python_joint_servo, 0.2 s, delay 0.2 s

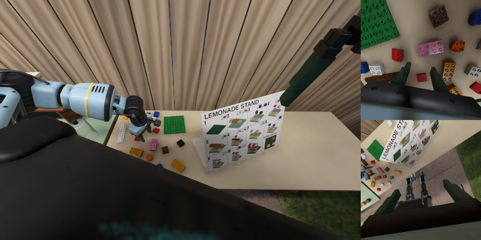R joints 128 33 -63 112 -58 116 -89, 337 -142 1252, 0 0 -100, 0 -100 0, 110. L joints 104 61 -115 116 -106 65 -36, 390 306 830, -1 0 -100, -99 11 1, 50. Torso joints 465. Base. Head 20 52. Camera 147 26 1376, 58 21 -79, 34 -94 0
right.servo_j([2.237, 0.581, -1.108, 1.963, -1.011, 2.019, -1.560])
right.gripper.move(0.110)
left.servo_j([1.819, 1.058, -2.009, 2.029, -1.849, 1.142, -0.635])
left.gripper.move(0.050)
torso.move(0.465)
base.move(0.000, 0.000, 0.000)
head.move(0.351, 0.906)

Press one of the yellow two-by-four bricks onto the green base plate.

right.servo_j([2.236, 0.581, -1.108, 1.962, -1.012, 2.020, -1.561])
left.servo_j([1.781, 1.245, -2.045, 2.263, -1.995, 1.157, -0.396])
